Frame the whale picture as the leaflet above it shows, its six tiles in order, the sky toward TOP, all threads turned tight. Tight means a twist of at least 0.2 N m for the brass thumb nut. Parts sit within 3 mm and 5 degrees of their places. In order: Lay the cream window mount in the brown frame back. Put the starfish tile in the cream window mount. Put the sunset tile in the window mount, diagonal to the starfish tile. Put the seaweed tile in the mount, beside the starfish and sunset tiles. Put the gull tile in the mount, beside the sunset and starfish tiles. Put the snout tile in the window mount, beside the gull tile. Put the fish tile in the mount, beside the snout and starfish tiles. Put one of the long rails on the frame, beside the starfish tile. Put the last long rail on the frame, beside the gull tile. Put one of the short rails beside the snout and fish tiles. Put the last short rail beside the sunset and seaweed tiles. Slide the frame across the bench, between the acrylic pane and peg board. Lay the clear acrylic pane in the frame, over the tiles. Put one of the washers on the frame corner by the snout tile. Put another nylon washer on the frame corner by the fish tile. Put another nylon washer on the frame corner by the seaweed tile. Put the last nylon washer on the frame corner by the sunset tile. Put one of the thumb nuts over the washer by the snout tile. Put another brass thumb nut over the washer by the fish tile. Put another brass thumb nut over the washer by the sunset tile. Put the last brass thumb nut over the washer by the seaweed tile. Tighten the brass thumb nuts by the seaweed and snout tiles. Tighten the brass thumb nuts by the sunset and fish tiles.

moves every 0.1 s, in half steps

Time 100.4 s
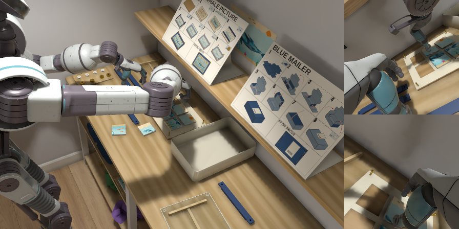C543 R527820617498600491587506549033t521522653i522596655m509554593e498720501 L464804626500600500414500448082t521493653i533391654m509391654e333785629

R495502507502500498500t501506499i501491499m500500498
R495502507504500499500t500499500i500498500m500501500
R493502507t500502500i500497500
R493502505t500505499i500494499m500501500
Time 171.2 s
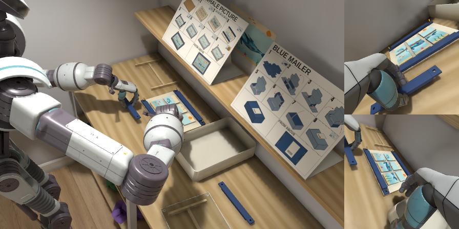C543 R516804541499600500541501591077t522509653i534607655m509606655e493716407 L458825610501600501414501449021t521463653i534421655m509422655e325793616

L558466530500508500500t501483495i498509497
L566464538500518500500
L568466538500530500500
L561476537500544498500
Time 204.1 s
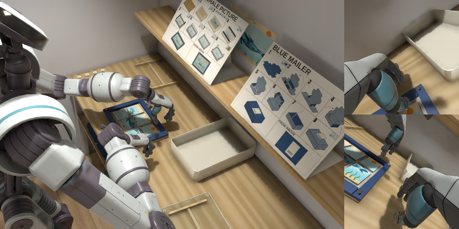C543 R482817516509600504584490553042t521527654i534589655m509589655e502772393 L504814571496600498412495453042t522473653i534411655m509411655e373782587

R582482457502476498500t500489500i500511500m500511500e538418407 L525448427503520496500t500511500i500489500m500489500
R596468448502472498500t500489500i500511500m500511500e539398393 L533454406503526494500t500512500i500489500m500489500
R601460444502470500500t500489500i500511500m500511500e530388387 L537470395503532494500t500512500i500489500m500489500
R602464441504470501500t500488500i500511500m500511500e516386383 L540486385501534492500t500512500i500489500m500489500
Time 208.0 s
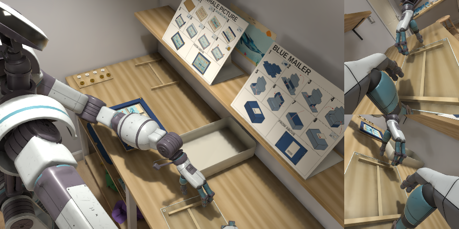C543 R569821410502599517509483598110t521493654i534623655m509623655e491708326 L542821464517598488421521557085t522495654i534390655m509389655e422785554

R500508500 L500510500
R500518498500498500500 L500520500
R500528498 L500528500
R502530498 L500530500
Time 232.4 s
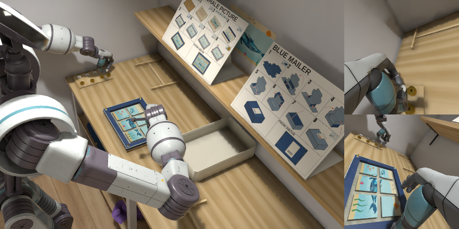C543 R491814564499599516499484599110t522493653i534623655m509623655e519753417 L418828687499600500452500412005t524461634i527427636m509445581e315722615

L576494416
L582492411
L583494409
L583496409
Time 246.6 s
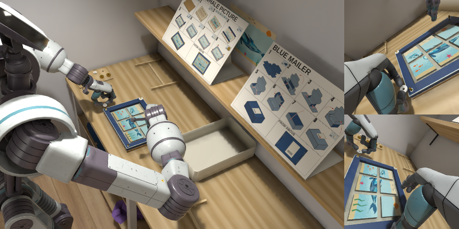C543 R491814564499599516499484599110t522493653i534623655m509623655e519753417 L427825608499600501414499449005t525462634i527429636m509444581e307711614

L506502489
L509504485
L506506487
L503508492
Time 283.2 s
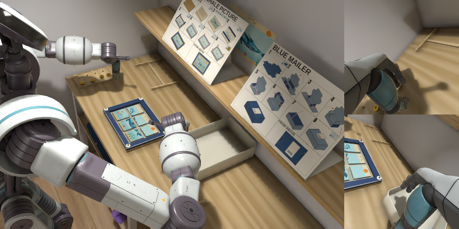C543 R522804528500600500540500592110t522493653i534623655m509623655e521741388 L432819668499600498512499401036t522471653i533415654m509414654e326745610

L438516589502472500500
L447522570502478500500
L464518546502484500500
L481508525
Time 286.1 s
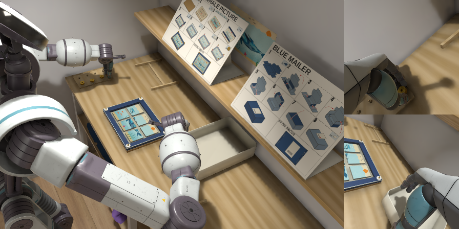C543 R522804528500600500540500591110t522493653i534623655m509623655e521740388 L421831684500600499529500404016t522461653i533425654m509424654e328750608

Lt501489497i499506498m500506498
hold
hold
L498498502i499505499
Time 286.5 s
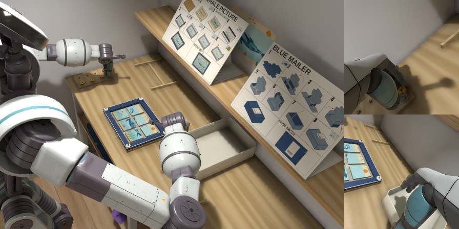C543 R522804528500600500540500591110t522493653i534623655m509623655e521740388 L421831684500600500529500404015t522460653i533425654m509424654e328750608

L498492502
L500482500e497486508
L500472500
L500472500
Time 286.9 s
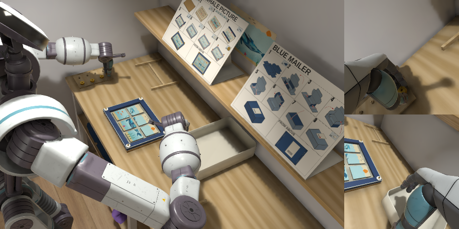C543 R522804528500600500540500592110t522493653i534623655m509623655e521740388 L420828684500600500529500404015t522460653i533425654m509424654e327747609

L500480500
L500490500
hold
hold
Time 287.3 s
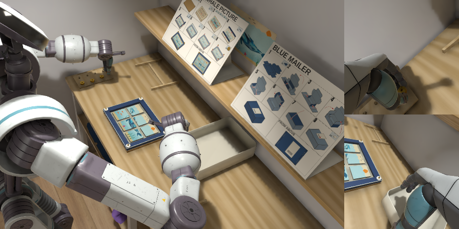C543 R522804528500600500540500591110t522493653i534623655m509623655e521740388 L420825684500600500529500404015t522460653i533425654m509424654e326746610

hold
L510494490500506500500
L520486479500514500500
L532478465500524500500
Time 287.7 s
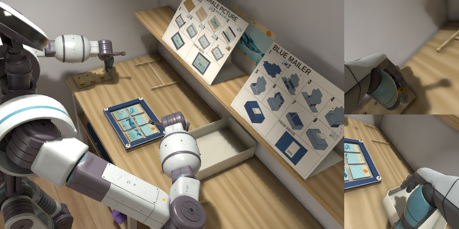C543 R522804528500600500540500591110t522493653i534623655m509623655e521740388 L423823681500600500523500403015t522460653i533425655m509424654e326745610

L545472451500536500500
L560466433500548500500
L573464421500556500500t500490497m499505498e488472508
L580470414500560500500e496478510
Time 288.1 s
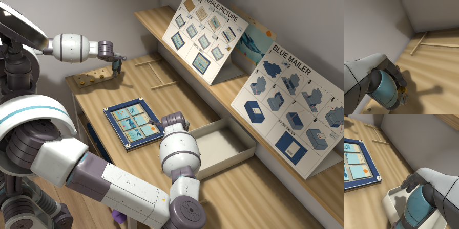C543 R522804528500600500540500591110t522493653i534623655m509623655e521740388 L437816667499600501487501401015t522460653i533425655m509424654e323741611

L582476413498562498500
L583490409498564498500
L584494411498564498500
L584506411498564500500
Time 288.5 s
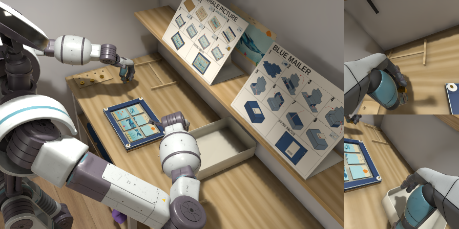C543 R522804528500600500540500591110t522493653i534623655m509623655e521740388 L454814648499600501444500417015t522460653i533425655m509424654e325741612

L582514415498562500500
L572518427498554498500e532516502
L559518439498544498500
L542514457498532498500
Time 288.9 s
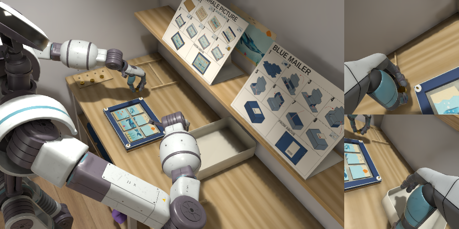C543 R522804528500600500540500591110t522493653i534623655m509623655e521740388 L467817634499600501419500441015t522460653i533425655m509424654e332745612

L527514470496522499500
L514506488
hold
L498502498500500498500t499491498
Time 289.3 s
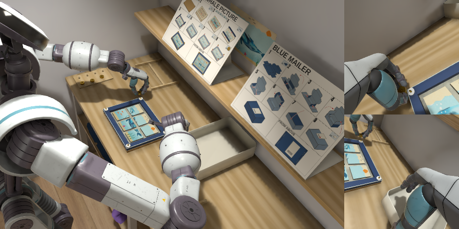C543 R522804528500600500540500592110t522493653i534623655m509623655e521740388 L471819630499600499414499449015t522460653i533425655m509424654e335747612

hold
L500500500
hold
hold
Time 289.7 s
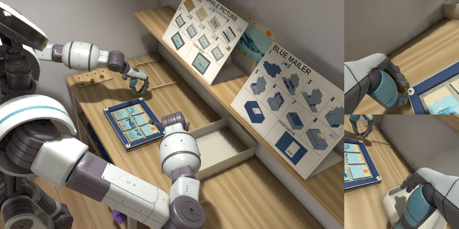C543 R522804528500600500540500591110t522493653i534623655m509623655e521740388 L471819630500600500414500449015t521460653i533426654m509424654e334747612

L503502494
L508506489
L511508486
L511510486
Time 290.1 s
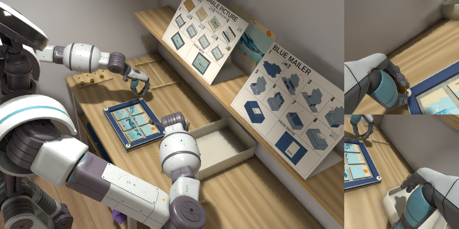C543 R522804528500600500540500591110t522493653i534623655m509623655e521740388 L473820628500600500414500449015t521460653i533426654m509424654e336748611

L506510489
L501510496
L500508500
L500506500
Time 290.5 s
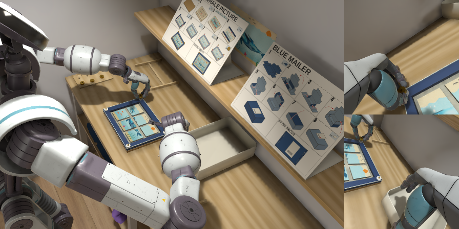C543 R522804528500600500540500592110t522493653i534623655m509623655e521740388 L473822627500600500414500449015t521460653i533426654m509424654e336750610

L502504500
hold
L500500502
L496500501
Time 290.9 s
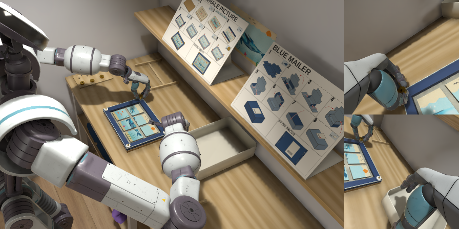C543 R522804528500600500540500591110t522493653i534623655m509623655e521740388 L473823627500600500414500449015t521460653i533426654m509424654e337750610

L496500499
L499500496
L501500496
L503502496
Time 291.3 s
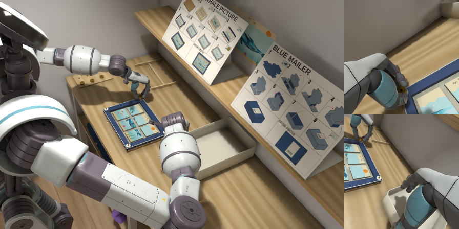C543 R522804528500600500540500591110t522493653i534623655m509623655e521740388 L473823627500600500414500449015t521460653i533426654m508424654e336750610

L504502501
L504500503
L500500502t501494499i500503499m500504499
L498500500t501494498i500502499
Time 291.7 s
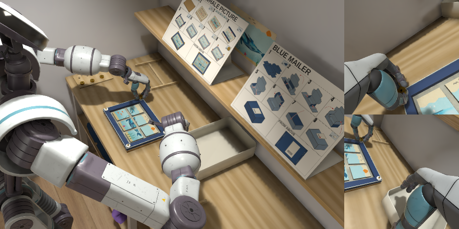C543 R522804528500600500540500592110t522493653i534623655m509623655e521740388 L473823627500600500414500449015t521461653i533426654m508424654e337751610

Lt501493498
hold
hold
L500502500
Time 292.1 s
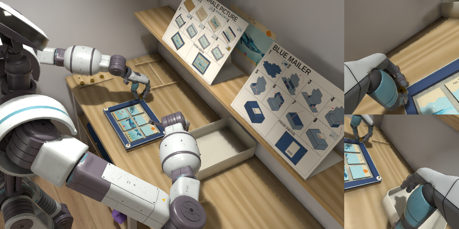C543 R522804528500600500540500591110t522493653i534623655m509623655e521740388 L473823627500600500414500449015t521460653i534426654m508424654e337750610

L500504500500504500500
L498504500500526502500
L498502500500550502500
L498502500498562500500e503448527
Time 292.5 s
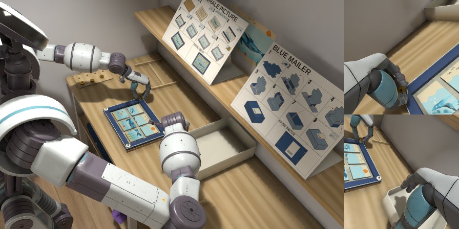C543 R522804528500600500540500591110t522493653i534623655m509623655e521740388 L473824627499600500404499471015t521460653i534426654m508424654e337747612

L498500502498562500500t500493498i499504499m500505498
L497500504498560500500t501491498
L497502504498560500500i499505499m500506498
L497500504500560500500t500491498
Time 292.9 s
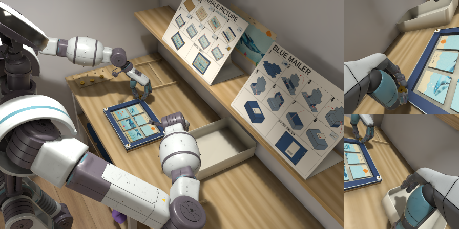C543 R522804528500600500540500591110t522493653i534623655m509623655e521740388 L472824627499600500401499515014t522460653i534425654m508424654e340740616

L497500504500564500500
L499500504498570500500
L499500504498574502500
L499502504500584502500t499493498
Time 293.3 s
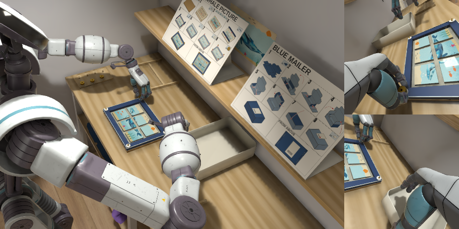C543 R522804528500600500540500591110t522493653i534623655m509623655e521740388 L472824628500600500422500563014t522459653i534425655m508424655e349744616

L499502506502598502500t498494498m500505497e606514500
L501502506502608502500t498495498i499505498m500505498
L503502507501612504500i499504498
L503500505501588504500t499497499i500502499m500502499
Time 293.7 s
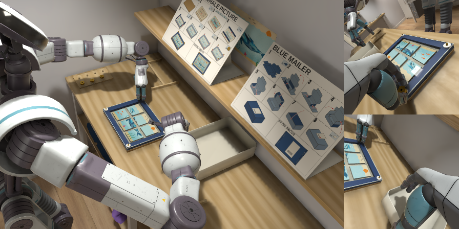C543 R522804528500600500540500591110t522493653i534623655m509623655e521740388 L473824628501600500488500599015t522460653i534425654m508424654e372746615

L501498504501546504500t500499500i500500501m500500501
Lt501500500i500499500m500499500
L498500502t500501500m500499500
Lt500501500i500500499
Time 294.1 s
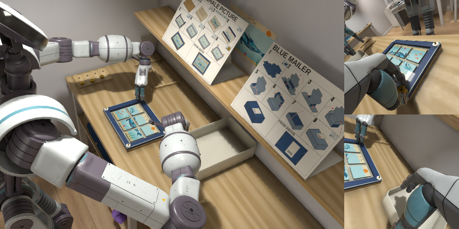C543 R522804528500600500540500591110t522493653i534623655m509623655e521740388 L473824629500600500499500600018t522461653i534423654m508422655e379746614

Lt500502500i500499500m500499500
Lt500505500i500495500m500495500
Lt500507500i499490500m500491499
Li499492500m501491499
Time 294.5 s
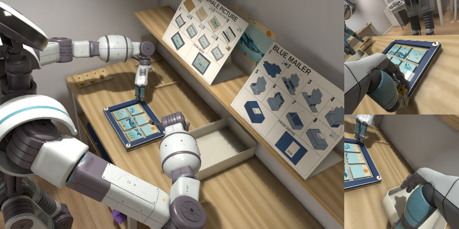C543 R522804528500600500540500592110t522493653i534623655m509623655e521740388 L473824629499600500499499600029t522466653i534416654m508416654e379746614

Li500496500m501496500
Lm501500500
Li500501500m500502500
L500498500t499503500i500499500m500501500
L500492500i500499500
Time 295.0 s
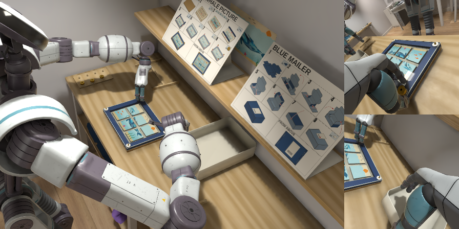C543 R522804528500600500540500591110t522493653i534623655m509623655e521740388 L473824629499600501499499600033t522468653i534415654m509414654e379746614

L500484500m500499500
L500474500e495484507
L500468500
L500468500
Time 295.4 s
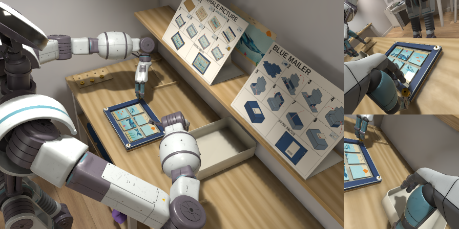C543 R522803528500600500540500591110t522493653i534623655m509623655e521740388 L473817629499600501499499600037t521471653i534414655m509414654e378743615

L498482500
hold
L500498500
hold
hold
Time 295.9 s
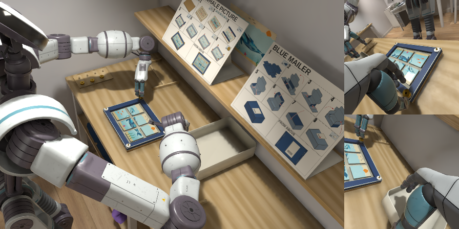C543 R522804528500600500540500591110t522493653i534623655m509623655e521740388 L473816629499600501499499600037t521471653i534414655m509414654e377743616

L490496508500490500500i500499500m500499500
L479492517500478500500
L463488528498462500500
L451486538498450500500
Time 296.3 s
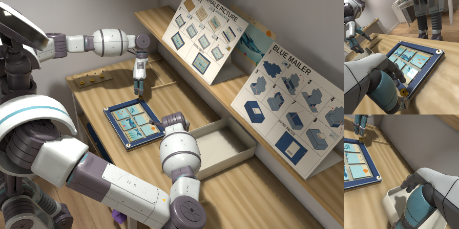C543 R522804528500600500540500591110t522493653i534623655m509623655e521740388 L469815632499600500484499599038t521471653i534413655m509413654e370742617

L441484547500440500500
L438484550500434498500e386468511
L437486550498432498500e383460506
L437490550498432498500e388456503
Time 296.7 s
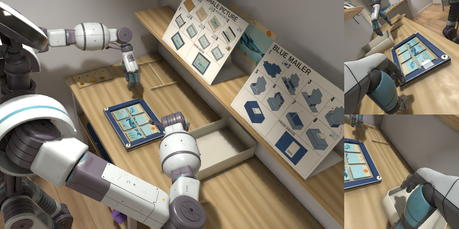C543 R522804528500600500540500592110t522493653i534623655m509623655e521740388 L456811642498600500441499581038t521471653i534413655m509413654e347736619

L437494550498432498500
L438498550500432498500
L438500552500432498500
L437506550500432498500
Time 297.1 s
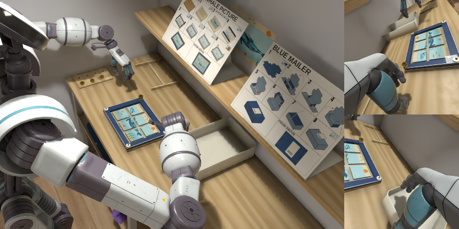C543 R522803528500600500540500591110t522493653i534623655m509623655e521740388 L443810653499600500410499543038t521471653i534413655m509413654e327725618

L437512550500432498500
L438514550500432498500
L437518550500432498500
L437522548500434500500
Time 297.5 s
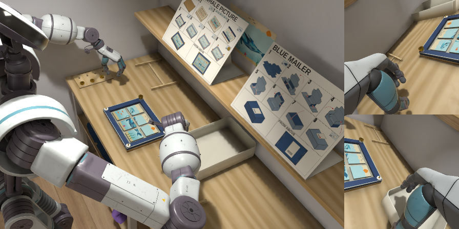C543 R522804528500600500540500591110t522493653i534623655m509623655e521740388 L432813662499600499400499500038t521471653i534413655m509413654e314712617

L446524543502440500500
L452524540502448500500
L455524535502452500500
L455524535502452500500
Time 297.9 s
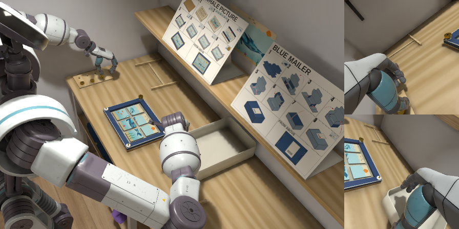C543 R522804528500600500540500591110t522493653i534623655m509623655e521740388 L419818672499600499411499455038t521471653i534413655m509413654e310706616

L457524535502454500500
L462522530502460500500
L472518523502470500500
L483512515502482500500
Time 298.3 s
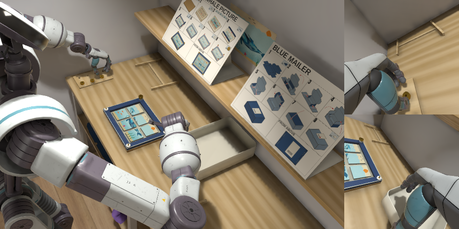C543 R522804528500600500540500591110t522493653i534623655m509623655e521740388 L412822678500600500427500432038t521471653i534413655m509413654e308704615

hold
hold
hold
L500512498
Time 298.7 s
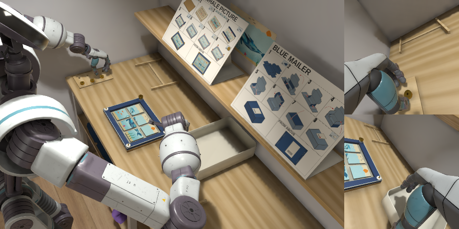C543 R522804528500600500540500591110t522493653i534623655m509623655e521740388 L411823679500600500429500429038t521471653i534413655m509413654e309705615

L500524498
L498534500500500502500
L500534502
L500530500
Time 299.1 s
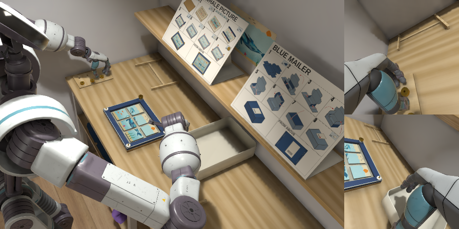C543 R522804528500600500540500592110t522493653i534623655m509623655e521740388 L410828679499600500429499429038t521471653i534413655m509413654e310709615

L500520500
L500508502
hold
hold
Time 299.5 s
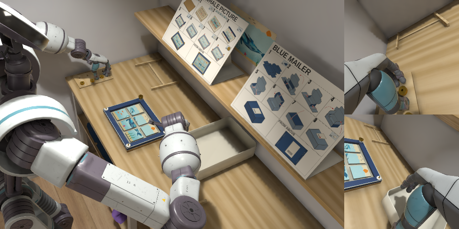C543 R522804528500600500540500591110t522493653i534623655m509623655e521740388 L411831679499600500429499429037t521471653i534413654m509413654e310711615

Li500501500m500501500
Lt500496500i500505500m500505500
Lt500493500i500508500m500508500
Lt500490500i500511500m500510500
Lt501500500i500501500m499500500
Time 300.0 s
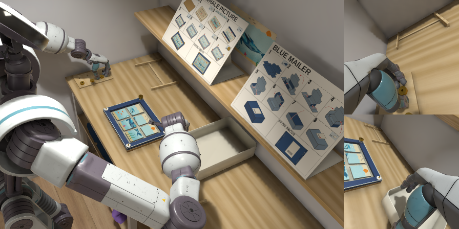C543 R522804528500600500540500591110t522493653i534623655m509623655e521740388 L411831679499600500429499429025t521465653i534420655m509420654e310711615

Lt501496499i499502499m500502499
Lt501491498i499504499m500504499
Lt501489498i499506499m500507499
hold
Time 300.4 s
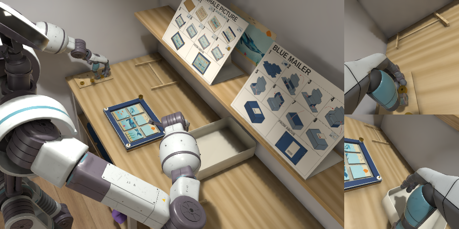C543 R522804528500600500540500591110t522493653i534623655m509623655e521740388 L411831679499600500429499429018t522461652i533422654m509423654e310711615

Li500505499m500504499
Lt501492498i499506498
hold
Lt501491498
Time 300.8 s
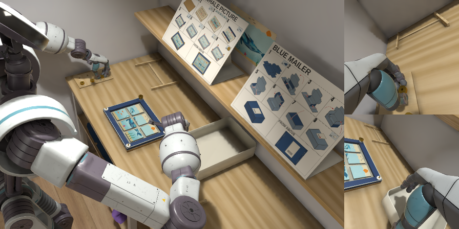C543 R522804528500600500540500591110t522493653i534623655m509623655e521740388 L411831679499600500429499429016t522460652i533423654m509424654e310711615

hold
L500498500
L500492500
L500480500
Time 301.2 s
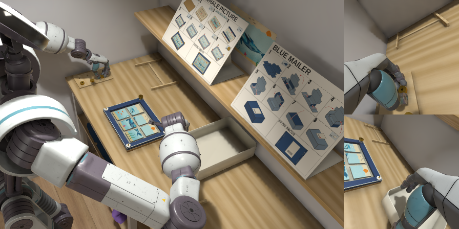C543 R522804528500600500540500591110t522493653i534623655m509623655e521741388 L411831679499600500429499429016t521460652i533423654m509424654e310711615

L500472500
L500474500
L500480500
L500490500
